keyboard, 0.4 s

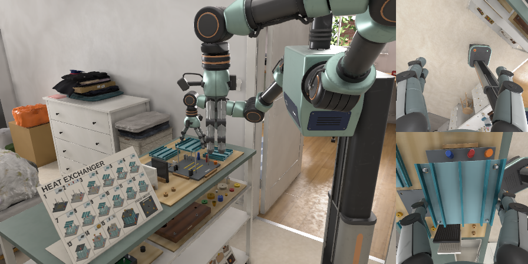R -45 598 1519, 0 100 0, 82 0 -57, 126, tips 0 -73 146, 12 72 147, -12 72 147. L 36 243 668, 0 100 0, 8 0 100, 126, tips 0 75 145, 12 -74 147, -12 -74 147. Base. Camera 759, -1 33 94, 100 3 0

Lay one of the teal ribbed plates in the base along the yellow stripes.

R> f10 x13
